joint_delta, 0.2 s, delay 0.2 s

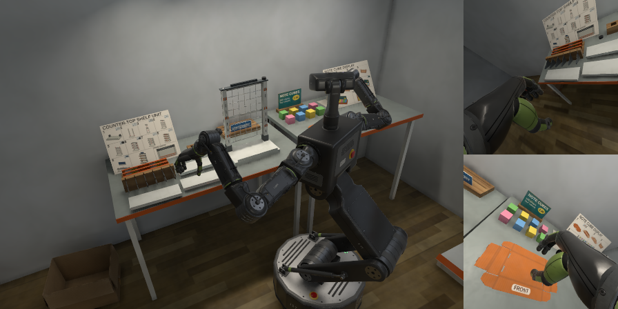R joints 143 113 -97 115 68 -99 21, 288 -581 1007, 7 -5 -100, 86 -50 8, 42, tips 15 18 124, 24 75 125, 6 75 125, -10 40 66, -21 39 59. L joints 116 97 -79 110 80 -87 26, 376 502 1051, 9 2 -100, -96 -27 -10, 56, tips 15 -11 124, 21 -82 125, 4 -83 125, -13 -82 122, -27 -85 109. Torso joints 310. Base. Camera -520 1140 1798, 60 -59 -53, -73 -68 -7

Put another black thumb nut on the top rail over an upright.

R500500500499500501499500t500499500i500500500m500501500r500500500l500500500 L500499500501500499501501t500501500i500500500m500499500r500501500l500500499 B496562390
